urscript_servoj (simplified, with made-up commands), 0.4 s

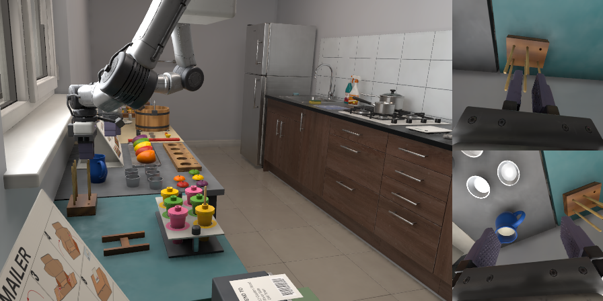R joints -20 18 -19 117 17 -87 35, 245 -183 985, 1 15 -99, 18 97 15, 94. L joints 27 17 -78 92 30 -83 67, 325 13 958, 0 0 -100, 9 100 0, 19. Torso joints 666. Base. Camera 265 1199 1262, -30 -92 -24, -95 30 4
right: servoj([-0.3534, 0.3136, -0.3326, 2.0416, 0.2935, -1.5238, 0.6079])
right: rq_move(0)
left: servoj([0.4751, 0.2902, -1.3622, 1.5982, 0.5308, -1.4443, 1.1681])
left: rq_move(204)
set_torso([0.666])
set_base([0.000, 0.000, 0.0000])

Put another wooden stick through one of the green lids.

right: servoj([-0.3544, 0.3142, -0.3320, 2.0424, 0.2946, -1.5238, 0.6076])
left: servoj([0.4628, 0.2819, -1.3667, 1.5568, 0.5175, -1.4061, 1.1569])
set_base([0.000, 0.000, -0.0004])
